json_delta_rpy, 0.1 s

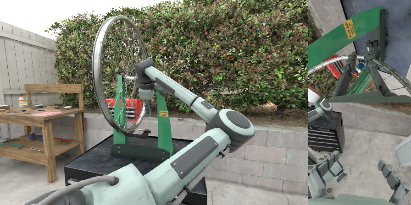R 275 -279 1184, 62 49 -61, 62 -79 -1, 116. L 415 647 1080, 35 52 -78, -57 -55 -61, 21. Camera 114 80 1193, 50 86 -11, 86 -50 0

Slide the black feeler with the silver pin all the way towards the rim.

{"left": {"position": {"x": 5.0, "y": -1.4, "z": -20.9}, "rotation": {"roll": 0.0, "pitch": -0.1, "yaw": -0.3}}}
